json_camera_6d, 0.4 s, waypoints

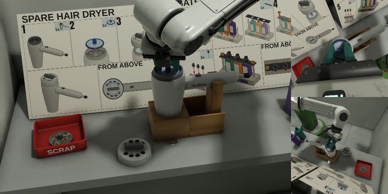R 55 -80 904, 14 35 93, 98 6 -17, 30. Camera 643, -4 -83 -56
{"arm": {"position": [0.055, -0.080, 0.904], "rotation": [0.120, -0.934, 0.337, 0.983, 0.065, -0.171], "gripper": 0.030}}

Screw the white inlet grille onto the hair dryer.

{"arm": {"position": [0.033, -0.089, 0.872], "rotation": [-0.108, -0.925, 0.365, 0.984, -0.151, -0.092], "gripper": 0.058}}
